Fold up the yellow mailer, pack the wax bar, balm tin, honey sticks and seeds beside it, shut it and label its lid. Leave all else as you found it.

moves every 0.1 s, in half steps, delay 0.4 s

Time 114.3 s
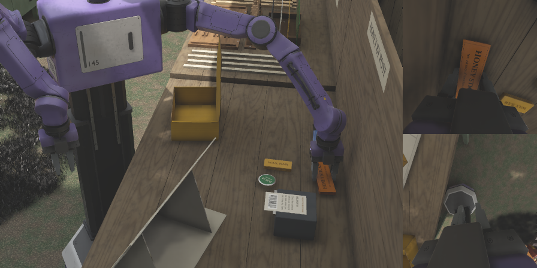C534 R405710522500600500408500462027e360585535 L595742557506600500400506503049e547641612

L327470512502522504500
L324474512502524504500e491444526
L323476514502524504500e489454512
L324476512502524504500
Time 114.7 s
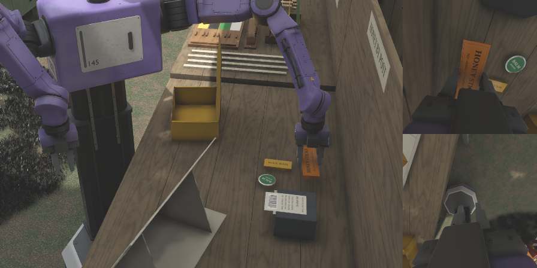C534 R404710522500600500408500462027e360585535 L576730558505600499401505513049e548626622

L324476512500524503500
L324476512500524503500e476454472
L324476512502524504500e471456461
L324476512502524504500e465458449
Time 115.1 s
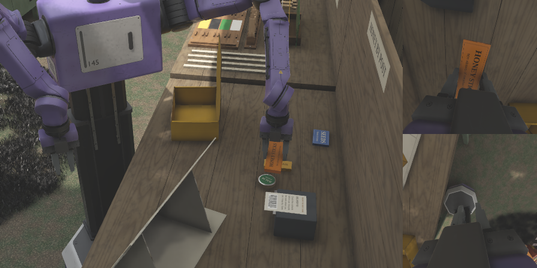C534 R405710522500600500408500462027e360585535 L549726559504600499403504525049e547618625

L326476513502524504500e459460437
L326476513502522504500e451462429
L332476512502522504500e446464425
L343480513502522504500e442470424
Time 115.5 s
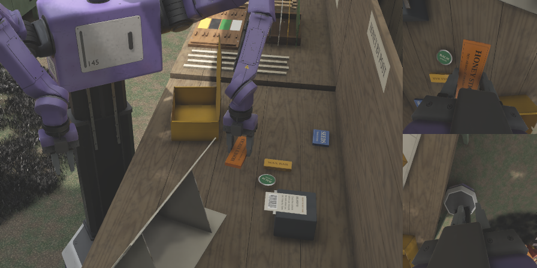C534 R405710522500600500408500462027e360585535 L522722561503600499407503537049e542610619

L367484511500518503500e446478435
L397488508500514503500
L435492507
hold
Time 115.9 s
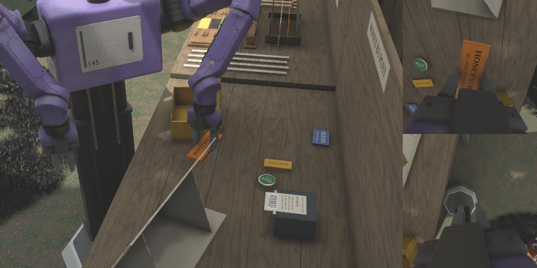C534 R404710522500600500408500462027e360585535 L496718562501600500412501548049e534604607

hold
L494500501
L497500500
hold
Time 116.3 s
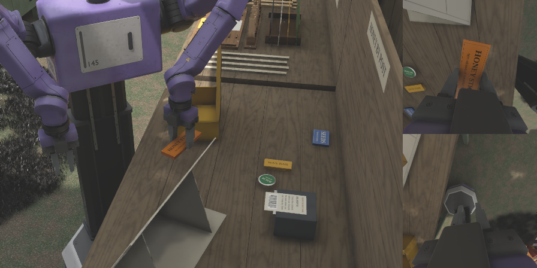C534 R404710522500600500408500462027e360585535 L483717563501600500415501553049e528602601

hold
B498500506
B496500515
B493500527
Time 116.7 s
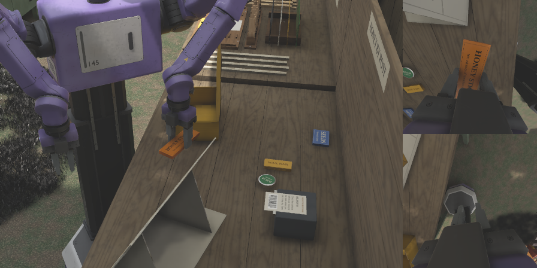C534 R405710522500600500408500462027e360585535 L482717563500600500415500553049e528602601

L502498504 B490500537
R503498502 B486499547
B484499556
B482499563
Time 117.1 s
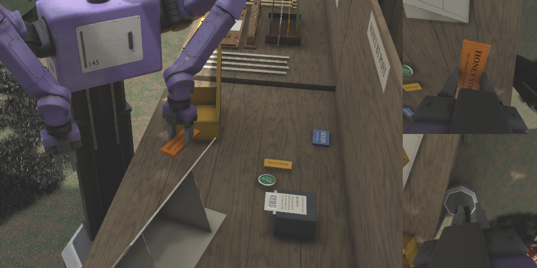C534 R408711523500600500409500458027e363585534 L484717567500600500413500550049e528602606

B481499568
B479499574
L499500502 B479498578
B478498580
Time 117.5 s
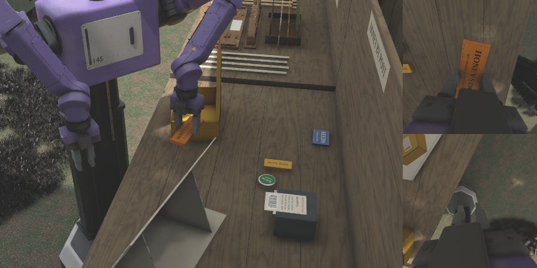C534 R421710528500600500417500444027e375585532 L489717585500600500406500535049e526602631

L500500503 B478498578
B478498576
B479498574
B480498570
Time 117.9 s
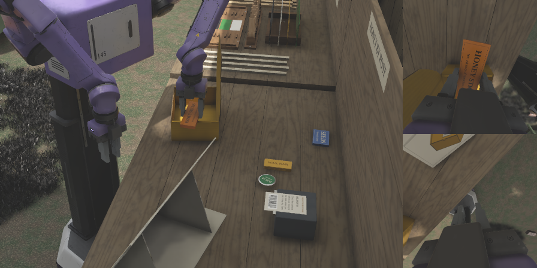C534 R439710540500600500433500426027e393585533 L491717611500600500401500512049e517602664

B482499564
B485499557
B487499549
L500500497 B489499540
